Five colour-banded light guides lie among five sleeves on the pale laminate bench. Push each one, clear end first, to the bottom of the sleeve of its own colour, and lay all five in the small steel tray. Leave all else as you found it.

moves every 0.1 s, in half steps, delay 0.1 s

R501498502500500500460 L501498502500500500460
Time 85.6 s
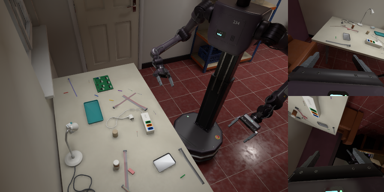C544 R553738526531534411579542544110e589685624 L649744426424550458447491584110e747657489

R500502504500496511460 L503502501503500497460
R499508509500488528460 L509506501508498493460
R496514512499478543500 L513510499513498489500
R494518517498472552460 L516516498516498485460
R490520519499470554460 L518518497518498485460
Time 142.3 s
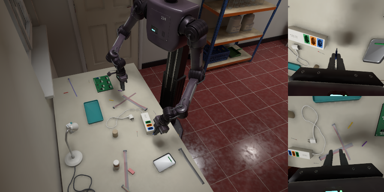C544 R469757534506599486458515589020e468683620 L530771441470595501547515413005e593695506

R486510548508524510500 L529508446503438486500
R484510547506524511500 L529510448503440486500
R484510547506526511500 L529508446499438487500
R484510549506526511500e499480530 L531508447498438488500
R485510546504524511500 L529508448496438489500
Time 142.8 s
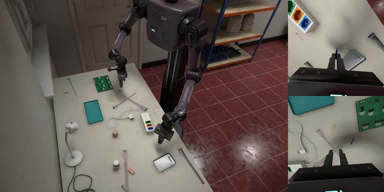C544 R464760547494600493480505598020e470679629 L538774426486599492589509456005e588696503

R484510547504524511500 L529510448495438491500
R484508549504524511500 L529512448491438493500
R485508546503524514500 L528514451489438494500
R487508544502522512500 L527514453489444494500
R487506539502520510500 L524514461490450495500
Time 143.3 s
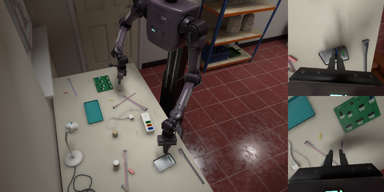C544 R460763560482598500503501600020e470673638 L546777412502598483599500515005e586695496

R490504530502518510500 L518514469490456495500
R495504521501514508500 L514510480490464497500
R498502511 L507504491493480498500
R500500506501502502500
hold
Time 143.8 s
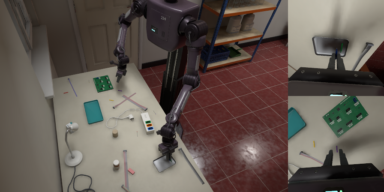C544 R457764567475597504518500598020e469669641 L550781404513597478587500550005e583694490

hold
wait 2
R502500499
R501500497
hold
hold
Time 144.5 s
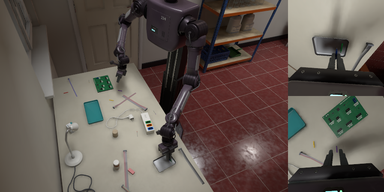C544 R457765567475597505518500598020e469669641 L550781404513596477587500550005e583694490

hold
L502508499
L502518499
L502528499
L502534499
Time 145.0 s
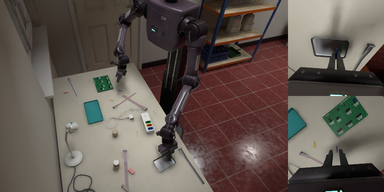C544 R457765567475597505518500598020e469669641 L550784404513597477587500550005e582694490

L503528501
L501518502
L501512502
L501510502500498500510
L503504501500498500507
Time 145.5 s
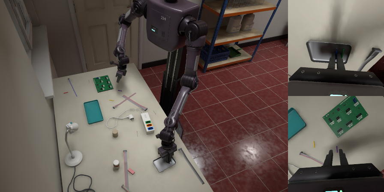C544 R457765567475597505518500598020e469669641 L550790404513597477587500550005e579693487

hold
hold
hold
hold
hold
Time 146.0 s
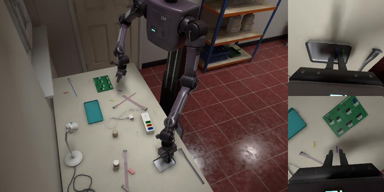C544 R457765567475597505518500598020e469669641 L550791404514597478586500550012e578693486

hold
R503502501 L501476502
R503506501 L500454506
R501510502 L498442529501502502500
R501512502 L494438556500502500506
R503514503 L490456581e548506559
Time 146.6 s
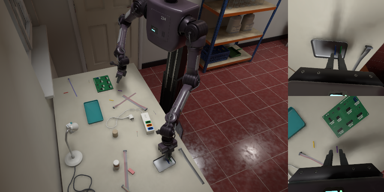C544 R457766567475597505518500598020e469669641 L550781408513597477587500550012e583694492

R503514503 L488480597e547502557
R501514502 L488494603e544498554
R500514500 L487500601501502502500
R502514499 L489502600
R503514501 L489502600
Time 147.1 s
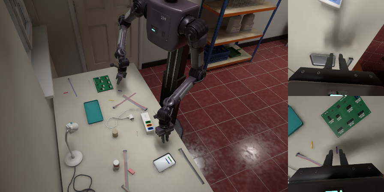C544 R457771567475597505518500598020e469670640 L546776434512597477587501549018e596694508

R503514501 L487500601
R503514501 L487500601502502499500
R501512502 L489500600
R503512501 L488500599
R502514499 L488500599e526490477
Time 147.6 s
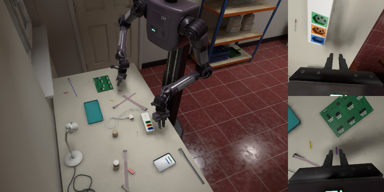C544 R457775567475597505518500598020e468671638 L542776462512597477588500548018e607691514

R503514501 L489502600500502500500e516492470
R503512501 L488502599
R503512501 L488504599
R500512500 L489510590
R502512499 L491514578
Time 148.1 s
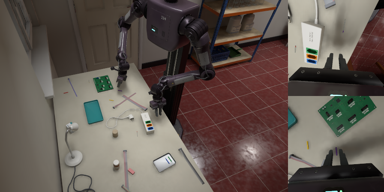C544 R457779568475597505518500598020e468672637 L538777490512597477588500547018e610689508

R503508501 L493516560500502500500
R503504501 L496516540
R502502499 L499510520
hold
hold
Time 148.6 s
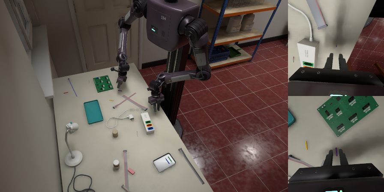C544 R457781567475597505518500598020e469673636 L536781502512597477588500547018e605691509

hold
hold
R503498501
L504500499
R503498501
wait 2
R504508500 L500510500
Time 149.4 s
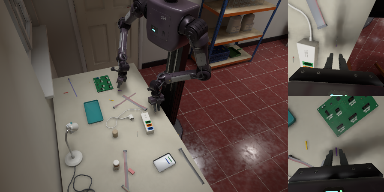C544 R457781568475597505518500598020e469673636 L536781501512597477588500547018e605691509

R508520499 L498522501
R508532499 L497532503
R506538500e497512482 L499540503
R504532499498500501500 L501534502
R504520499 L503522501
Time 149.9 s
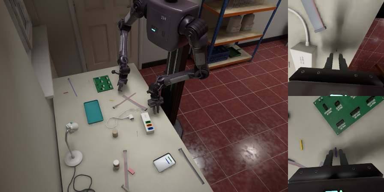C544 R458788568475597505518500598020e469676633 L535789502512597477588500547018e603692514

R504514499 L503516501
R503512501 L503512501
L502506499
hold
R502500499
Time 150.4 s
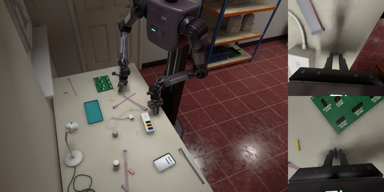C544 R459792567475597504518500598020e469677631 L535792502512597477588500547018e601693516

R502500499500500500480 L502502499500500500482
hold
hold
hold
hold
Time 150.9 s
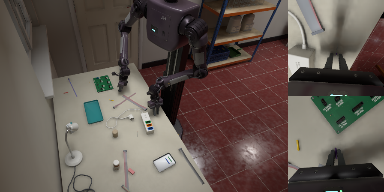C544 R459792567475597504518500598006e469677631 L535792502512597477588500547012e601693516

hold
hold
hold
R502490499500498500500 L503494501502504499500
R502480499497496499500 L503484501504512499500
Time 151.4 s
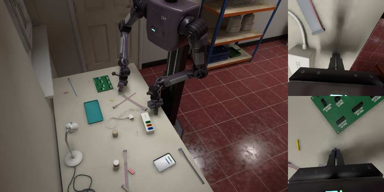C544 R459792567475597504518500598005e469677631 L535792502512597477589500546002e601693516

R502472499495490498500 L500472500509534501500
R503466497492484495500 L499464503513554501500
R503462492492482495500 L495462504515562501500e544482468
R504464488492482495500 L489464506516564502500
R502466482489482494500 L484466508514564503500
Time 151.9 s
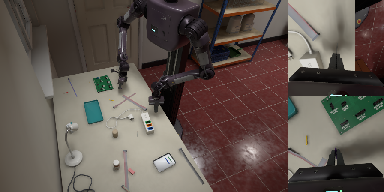C544 R459783566479598495505506600005e466672636 L534783503503599484600497505002e610690510

R501466480489482494500 L477468513510564505500
R500470478490482495500 L472474517509566507500
R498472473490482495500 L470478516508566510500
R501474468488482496500 L468480517506564511500
R501476468489482498500 L467482519506564511500
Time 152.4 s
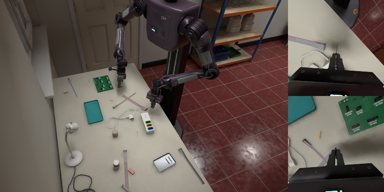C544 R459775560486597482488517598005e462666639 L526776507490599495583505444002e615687507

R500476466489482498500 L467486519504564511500
R499478464489482498500 L464486518501564515500e487506477
R500480466489482498500 L465488520499564515500e484506470
R499482464489482498500 L465490520499562515500e480506469
R499482464489482498500 L465490520498562518500e479504467
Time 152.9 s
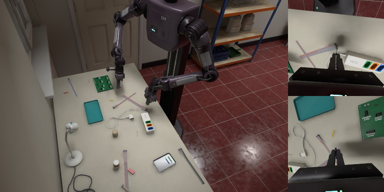C544 R458769550493595469472528592005e460664638 L516772512479597506533513407002e613688502

R499482464487484499500 L465490520497562520500
R499482464487484499500 L464490518495562521500
R499482464487482499500 L465490520493562522500
R499480464487482501500 L465488520490560523500
R499480464485484501500 L465488520488560526500
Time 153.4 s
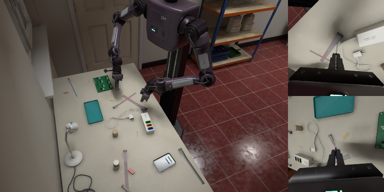C544 R457764540500590457458539582005e458664636 L505769517467593517472508404002e606689492

R501482463485484501500 L465488520489560528500
R501482463485484501500e489502487 L467488519487558528500
R501480463485484501500 L466488517485556529500
R499480464485484501500 L464488518485556529500
R499480464485484501500 L465488520484556532500
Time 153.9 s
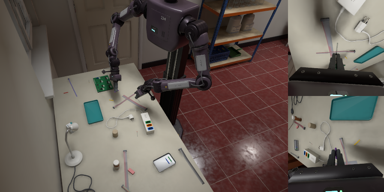C544 R457759529507584446445549568005e456664634 L495766522456585528426483435002e599688482

R499482464486484503500 L465488520482554532500
R500482466486484503500 L464488518479552534500
R500480466484484504500 L463486516479550536500
R502480465484486504500 L464484514478550538500
R501480463484486504500 L466484511476550539500
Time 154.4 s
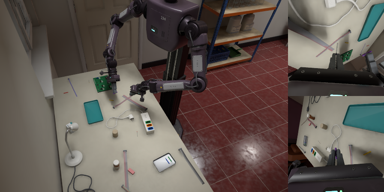C544 R456754519514576436435556551005e455666630 L484763527446576537416448485002e590687475

R499480464484486504500 L464484507476546539500
R500480466484486504500 L464484505476546539500
R500480466484486504500 L465482498473544540500
R502482467482486505500 L468482489473542542500
R506484472485488506500 L474482482474538540500
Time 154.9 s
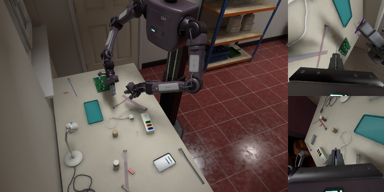C544 R456749509521566428427560533005e454668626 L473759528438564546446423534002e582685470

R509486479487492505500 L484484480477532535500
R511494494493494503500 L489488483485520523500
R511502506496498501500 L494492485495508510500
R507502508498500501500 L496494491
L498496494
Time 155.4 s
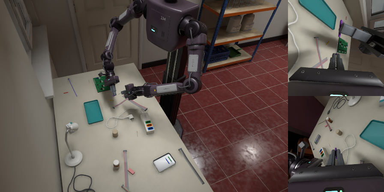C544 R457748507524560424424560523005e454669625 L469756523435557550472420554002e578682465

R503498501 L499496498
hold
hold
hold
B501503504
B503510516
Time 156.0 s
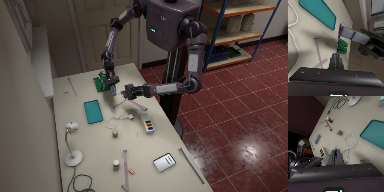C544 R458748507524560423424560523005e454669625 L468755523435557550472420554002e577682465

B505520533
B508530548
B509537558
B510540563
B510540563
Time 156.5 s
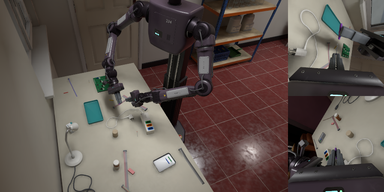C544 R472748483535560428421560512005e453670599 L481756500429557541465420549002e598681458

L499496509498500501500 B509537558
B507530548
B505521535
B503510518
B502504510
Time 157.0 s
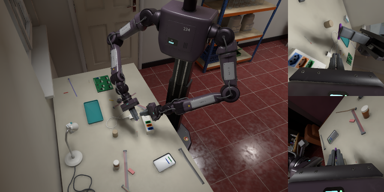C544 R501748451548560436420560496005e457669562 L506755470421556525456420541002e628682453

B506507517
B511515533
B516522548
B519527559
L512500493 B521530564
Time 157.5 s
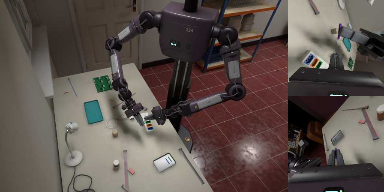C544 R512748439555559441421561488005e459670543 L515755458420557517451421537002e640681452

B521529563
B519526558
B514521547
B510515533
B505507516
